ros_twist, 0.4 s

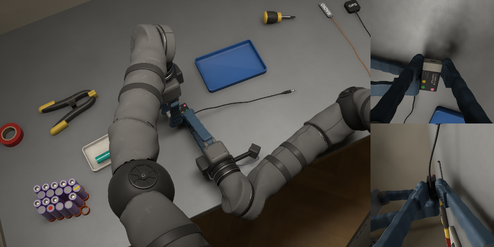R 540 -131 46, 93 -36 -11, -10 4 -99, 12. L 579 -110 52, -10 4 -99, 93 -36 -10, 28. Camera 177 206 970, 35 -31 -89, -76 -64 -7

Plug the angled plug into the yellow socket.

right_twist: {linear: {x: -0.015, y: 0.006, z: 0.003}, angular: {x: 0.00, y: 0.00, z: 0.00}}
right_gripper: {position: 0.026}
left_twist: {linear: {x: 0.000, y: 0.000, z: 0.000}, angular: {x: 0.00, y: 0.00, z: 0.00}}
left_gripper: {position: 0.001}
